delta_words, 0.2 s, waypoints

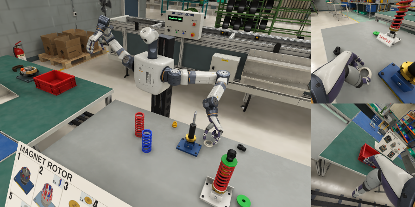R -426 464 1429, 0 100 0, -60 0 -80, 96, tips 15 -12 123, 21 106 124, 4 106 125, -13 107 122, -28 104 102. L 342 753 792, -42 80 -43, -72 0 70, 29, tips 15 -16 125, 15 -77 125, 6 -43 75, -10 -40 66, -21 -39 60. Base. Camera 783, 2 55 84, 100 -4 0

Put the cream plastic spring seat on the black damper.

R right 0 L right 1 down 12 close 6t500496500i500505500m500500500r500500500l500500500
